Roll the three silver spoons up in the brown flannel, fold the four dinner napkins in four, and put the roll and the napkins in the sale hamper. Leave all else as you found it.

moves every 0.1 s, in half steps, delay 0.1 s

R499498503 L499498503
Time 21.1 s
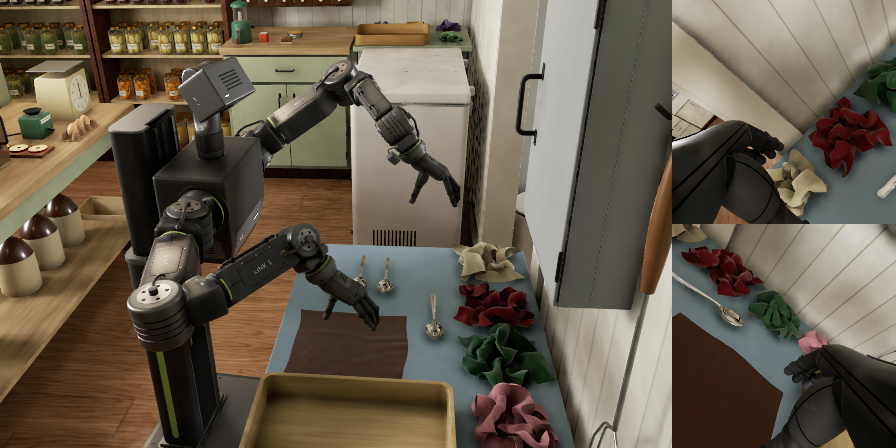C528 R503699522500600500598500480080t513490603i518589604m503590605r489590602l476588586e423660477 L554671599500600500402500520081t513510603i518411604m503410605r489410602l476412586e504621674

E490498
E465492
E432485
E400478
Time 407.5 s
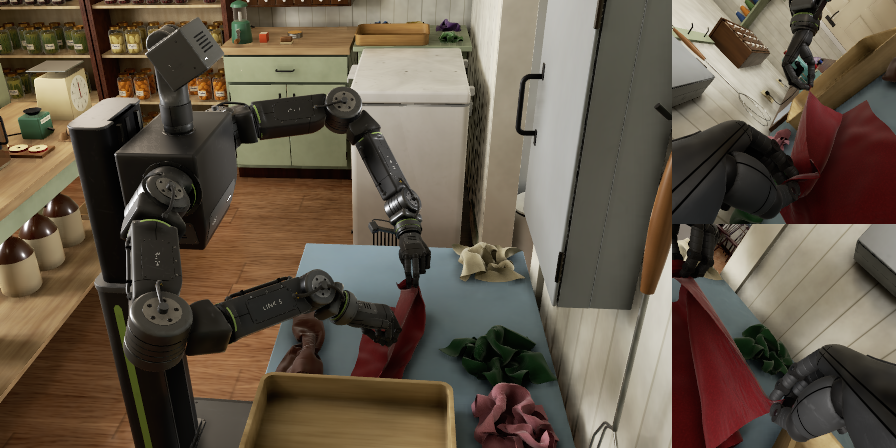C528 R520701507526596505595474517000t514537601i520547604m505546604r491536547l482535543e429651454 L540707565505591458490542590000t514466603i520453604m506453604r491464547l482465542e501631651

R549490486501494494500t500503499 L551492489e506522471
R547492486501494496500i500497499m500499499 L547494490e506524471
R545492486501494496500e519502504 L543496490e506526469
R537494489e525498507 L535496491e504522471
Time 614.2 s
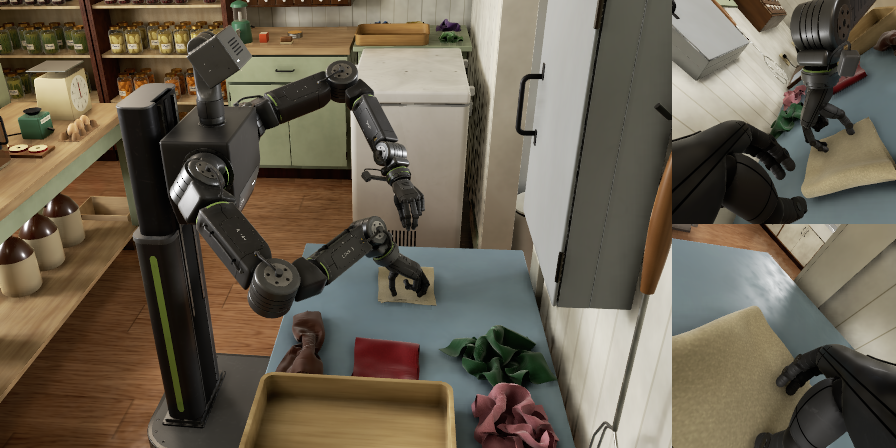C528 R538726584499600500600501503047t513510604i520569605m505570606r492534556l482533549e464682527 L542700623510595471469531590025t513479604i520442605m505442605r491466555l482467550e502631716

R487502459
R486502457
R486502457500502502500
R486502453
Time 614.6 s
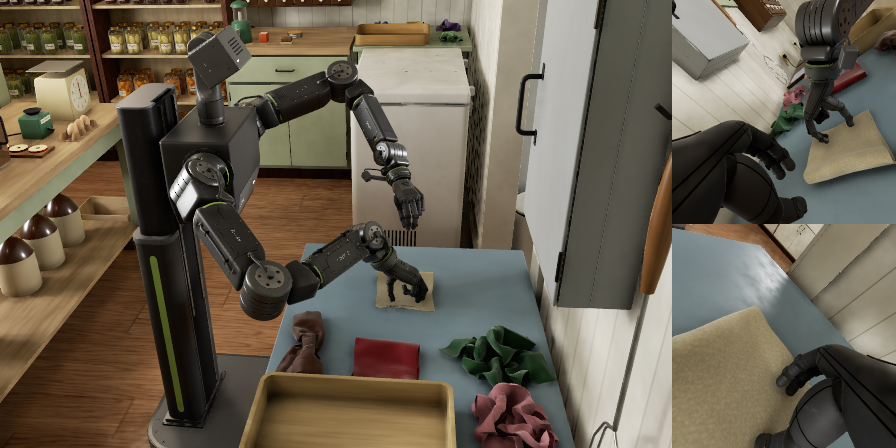C528 R537726578499600500600501501047t513509604i520569605m505569606r492534556l482533549e460681523 L542700623510595471469531590025t513479604i520442605m505442605r491466555l482467550e502631716

R486502453500504500500t500501500m500500499
R486502451
R486500451500504500500
R486500451
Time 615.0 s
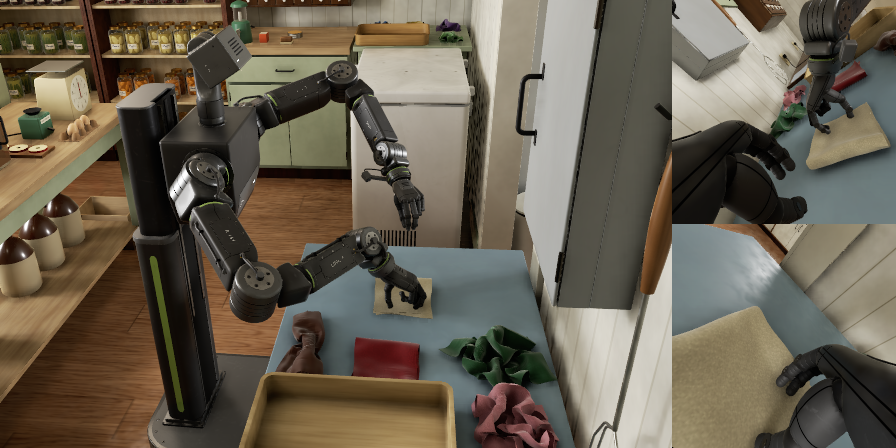C528 R535726571499600500600501500046t513510604i520569605m505569605r492534556l482533549e456679520 L542700623510595471469531590025t513479604i520442605m505442605r491466555l482467550e502631716

R486500451m500500501
R486500453500502500500
R486500453t500500501
R486500453500504500500
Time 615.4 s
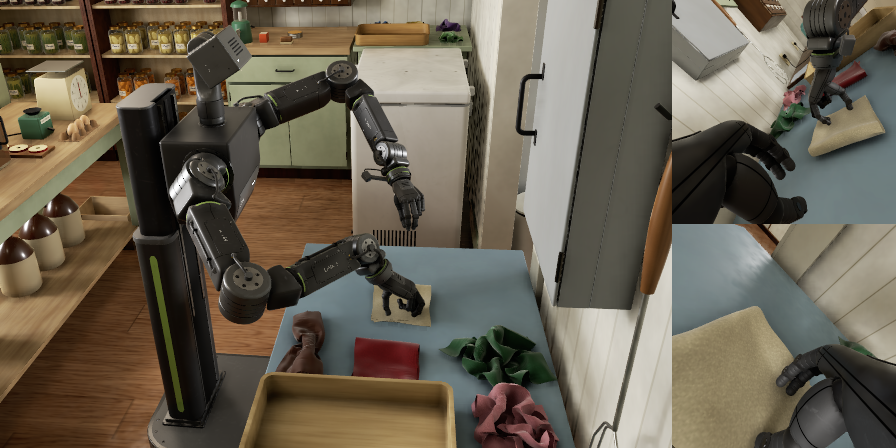C528 R533726564499600500600501499046t513510604i520569605m505569605r492534556l482533549e451677516 L542700623510595471469531590025t513479604i520442605m505442605r491466555l482467550e502631716

R486500455
R488500457t499500500
R489500461
R489502463500502500500e482482488
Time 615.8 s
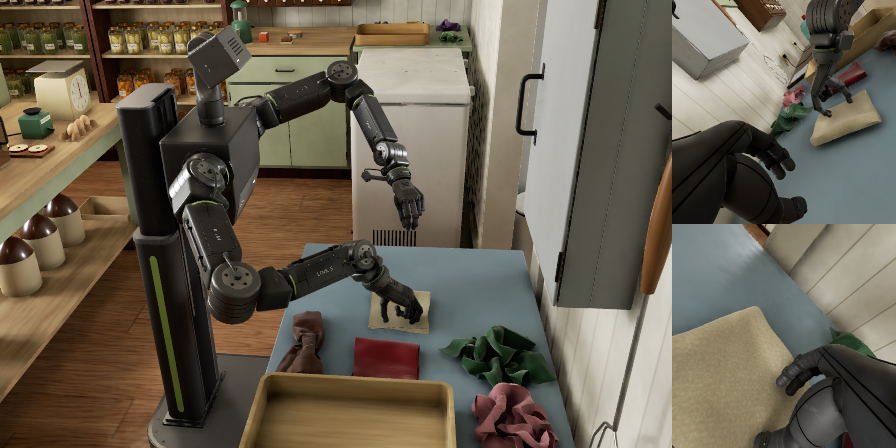C528 R531726557499600500600501497046t513510605i520569605m505569605r492534556l482533549e447675513 L542700623510595471469531590025t513479604i520442605m505442605r491466555l482467550e502631716

R490502467
R490500469
R490500473
R493500477500502500500m501500500
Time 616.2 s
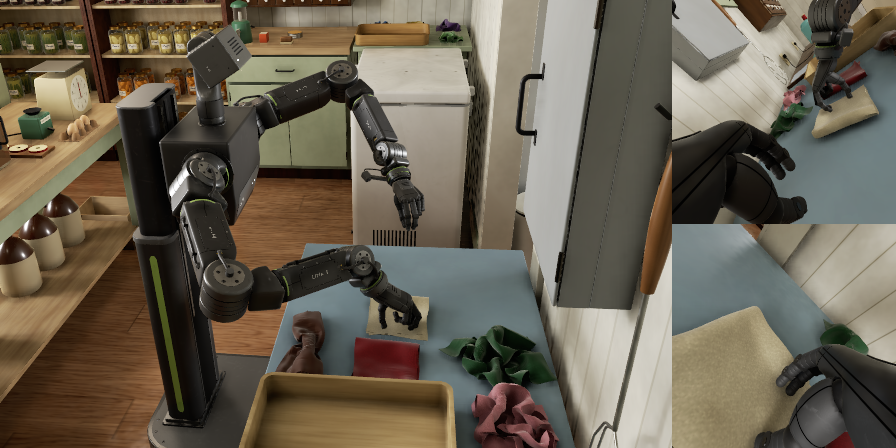C528 R530726552499600500600501497046t513510605i520569605m505569605r492534556l482533549e443672512 L542700623510595471469531590025t513479604i520442605m505442605r491466555l482467550e502631716

R494502483t499499499
R496502488
hold
R498500498m499500501
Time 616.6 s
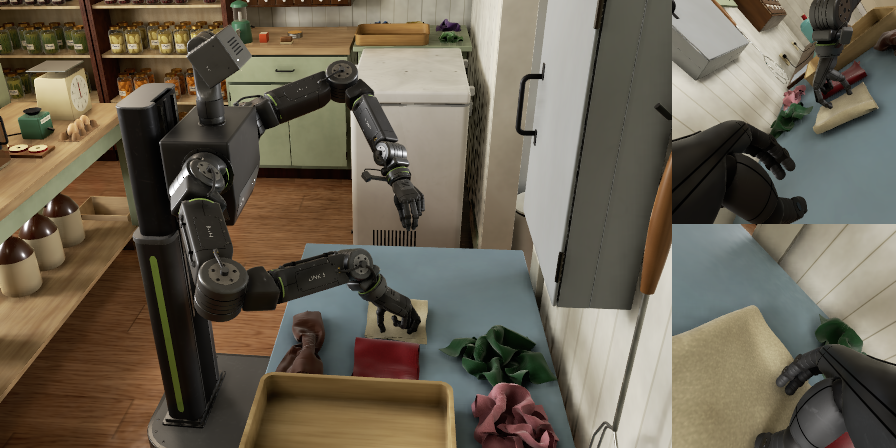C528 R529726549499600500600501496046t513510604i520569605m506569605r492534556l482533549e442671511 L542700623510595471469531590025t513479604i520442605m505442605r491466555l482467550e502631716

hold
R498500500
Rt500501500
Rm499500500
R498496500
R500488500500498500500i500499500
R500480500
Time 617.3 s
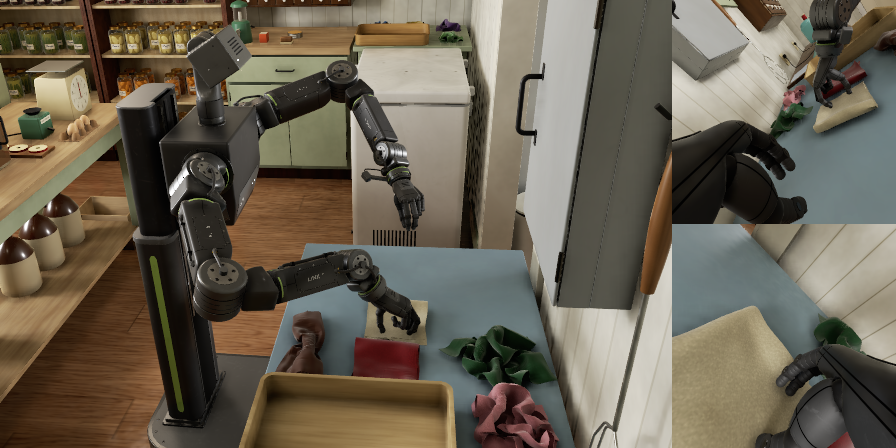C528 R529726548499600500600501496046t512510604i520569605m505568605r492534556l482533549e441671510 L542700623510595471469531590025t513479604i520442605m505442605r491466555l482467550e502631716

R502472500500496498500t500502501m500499500l501499501
R502470500500496498500t500501501
R502468498499494496500t500501500
R505470495499492494500i500499500
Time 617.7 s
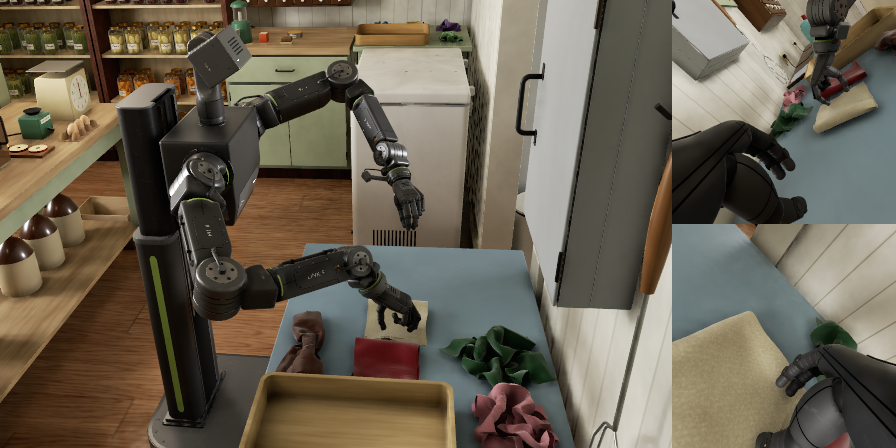C528 R529723548500600500600500497044t512511605i520568605m505568606r492534556l482533550e441670510 L542700623510595471469531590025t513479604i520442605m505442605r491466555l482467550e502631716

R509472489501488494500
R514472482501486492500t501505500i499497500m500497499r500500499l500500499
R519472473501482490500t500501500i500498500m500498500l500501500
R524472467500478488500t500504500i500498500m500498500
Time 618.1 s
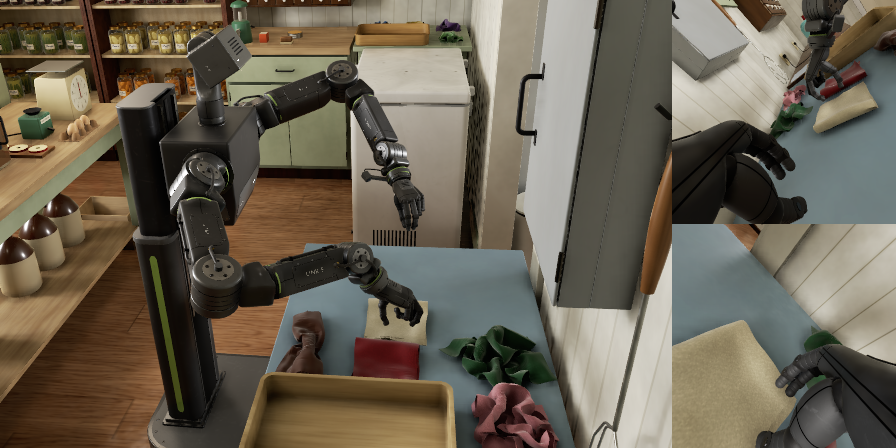C528 R531719547503600500600497503042t512512604i520567605m505567605r492534556l482532550e440668509 L542700623510595471469531590025t513479604i520442605m505442605r491466555l482467550e502631716

R529474460502476486500t500501500m501500500
R531476458502474486500t500499500
R533480457502474486500t500499500m500499500
R531482458502474486500r500500501l500499500
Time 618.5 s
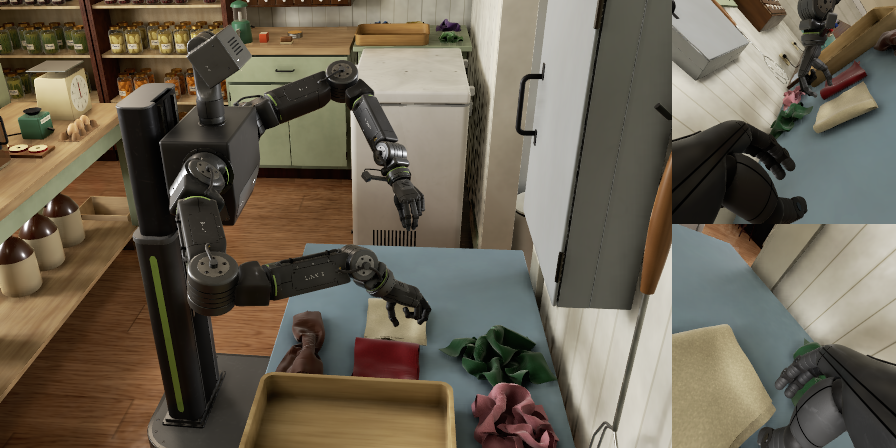C528 R535715541509600502599491514038t513514604i520565605m506566605r492534555l482533550e439666508 L542700623510595471469531590025t513479604i520442605m505442605r491466555l482467550e502631716

R529486462502476486500m499500500
R528492464502476488500t500505500i500497500m500498500r500500499l500500499
R526498468503478490500t500501500i500499500m500499500r500499500l500500499
R524504471503476490500t500504500i500498500m500498500r500500499
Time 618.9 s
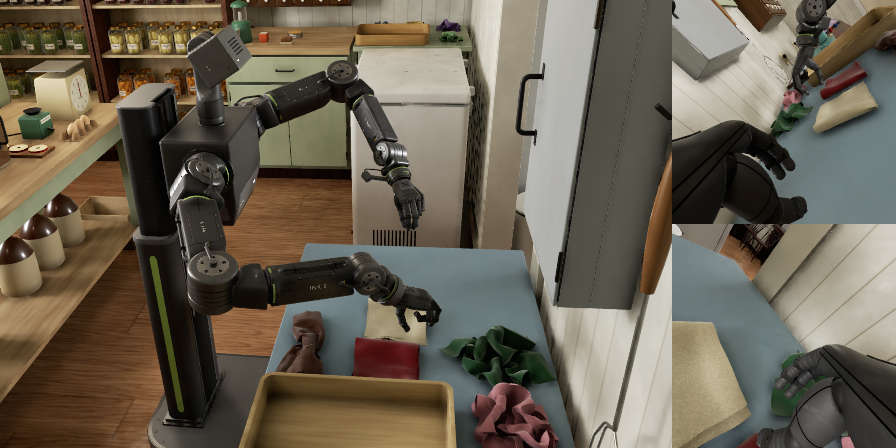C528 R540713535515599505595484527037t513514604i520564605m505565605r492534556l482533550e439666508 L542700623510595471469531590025t513479604i520442605m505442605r491466555l482467550e502631716

R524506471503476490500t500499500m501500500r500500501l500500501
R523508473503478490500
R519510475503478490500t500499500m500499500
R516510480503482492500
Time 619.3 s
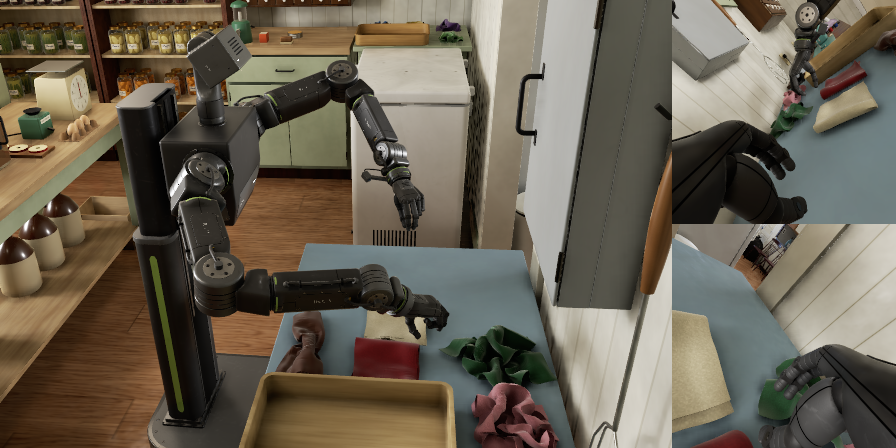C528 R544714530519598509590479539034t513516604i520563605m506563605r492534556l482533550e442668510 L542700623510595471469531590025t513479604i520442605m505442605r491466555l482467550e502631716

R510508487501486494500
R507504493501492496500
hold
R500500500500498498500
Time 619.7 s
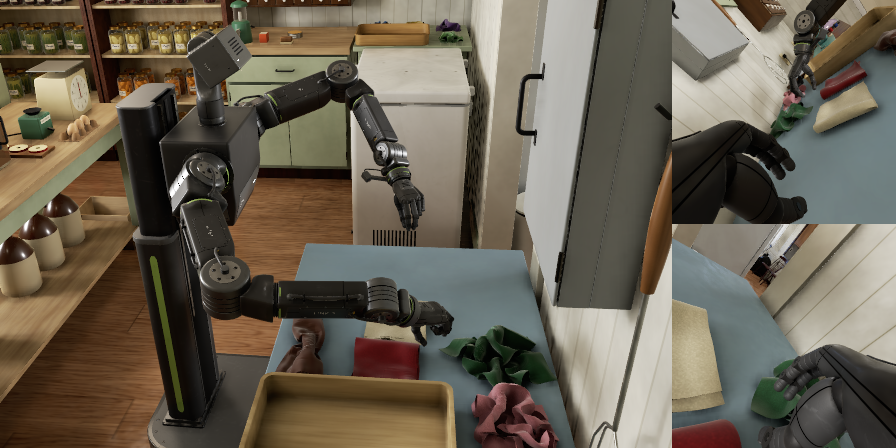C528 R546715528522597512585475545034t513516604i520563605m505562605r492534556l482533550e444670511 L542700623510595471469531590025t513479604i520442605m505442605r491466555l482467550e502631716

R498498500
hold
hold
R503500504498506502500
R507500505499514504500
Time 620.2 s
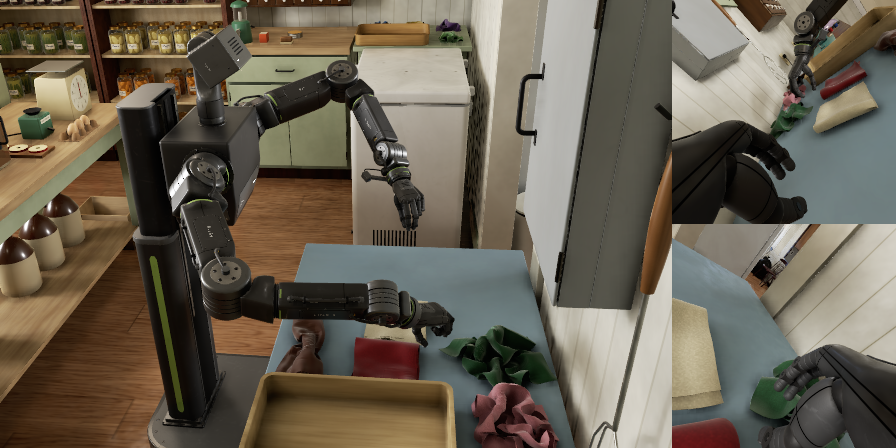C528 R547716527522597512585474546034t513516604i520563605m505562605r492534556l482533550e444671511 L542700623510595471469531590025t513479604i520442605m505442605r491466555l482467550e502631716

R511502509497522508500
R513502510497530508500
R516504512497534510500e518484502
R518506512496538513500
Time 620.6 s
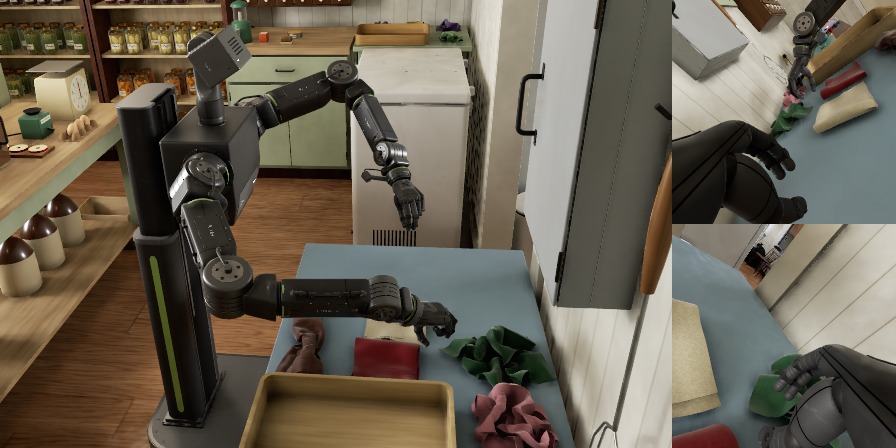C528 R548716528520598509590478539034t513516604i520563605m505562605r492534556l482533550e445670512 L542700623510595471469531590025t513479604i520442605m505442605r491466555l482467550e502631716

R520508512496540513500
R520508512496540513500
R518508512497540510500
R515508510497538510500
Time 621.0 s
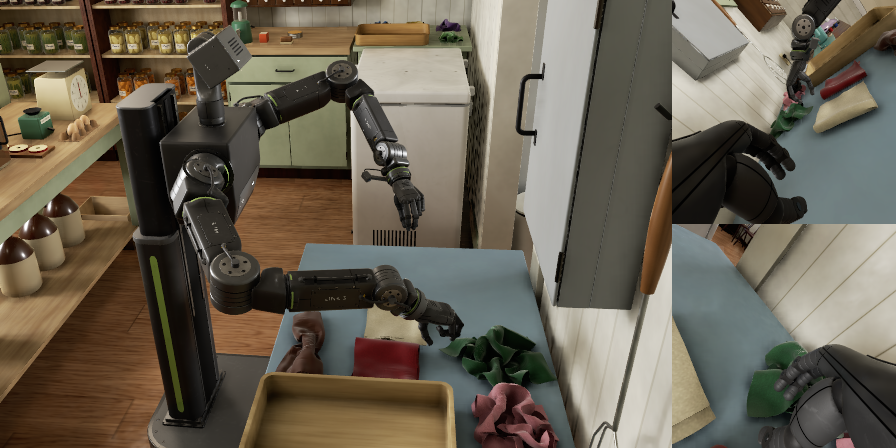C528 R551718529514599504597485520034t513516604i520563605m505562605r492534556l482533550e449668512 L542700623510595471469531590025t513479604i520442605m505442605r491466555l482467550e502631716

R511510509497534508500
R509510509497528508500
R507510507499524506500
R503512506499520506500
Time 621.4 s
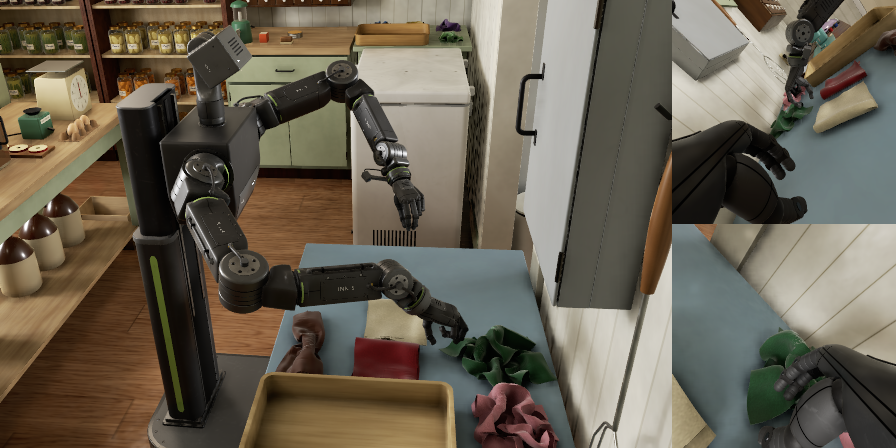C528 R553720530510600500600490502034t513516604i520563605m505562605r492534556l482533550e452669514 L542700623510595471469531590025t513479604i520442605m505442605r491466555l482467550e502631716

R501514504501516506500
R499516504501514506500
R499516504501514506500
R501516504501512504500
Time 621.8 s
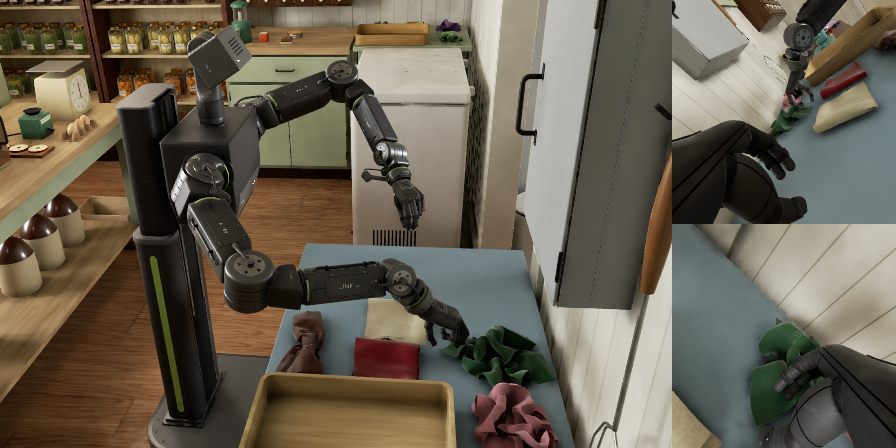C528 R554722531506600500600494492034t513516604i520563605m505562605r492534556l482533550e454670515 L542700623510595471469531590025t513479604i520442605m505442605r491466555l482467550e502631716

R501516504499512504500
R499516504500510502500
R499512504500508502500
R498510502
